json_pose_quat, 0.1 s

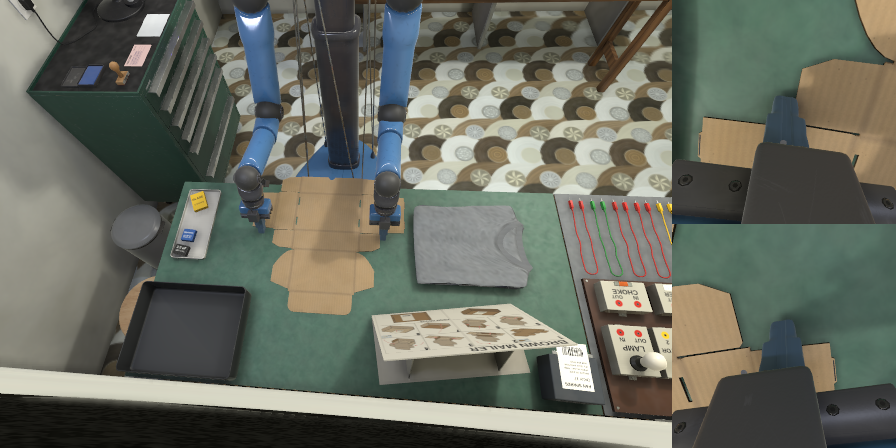R 576 -217 15, 28 1 -96, 0 -100 -1, 0. L 581 198 15, 28 1 -96, 1 -100 -1, 0. Base. Camera 1070 140 1088, -44 -9 -90, -8 100 -6
{"right": {"position": [0.576, -0.217, 0.015], "rotation": [0.003, -0.990, -0.002, -0.142], "gripper": 0.000}, "left": {"position": [0.581, 0.198, 0.015], "rotation": [0.005, -0.990, -0.002, -0.143], "gripper": 0.000}, "base": [0.000, 0.000, 0.000]}

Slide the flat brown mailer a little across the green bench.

{"right": {"position": [0.571, -0.220, 0.010], "rotation": [0.000, -0.991, -0.001, -0.131]}, "left": {"position": [0.574, 0.194, 0.009], "rotation": [0.001, -0.991, -0.001, -0.131]}}
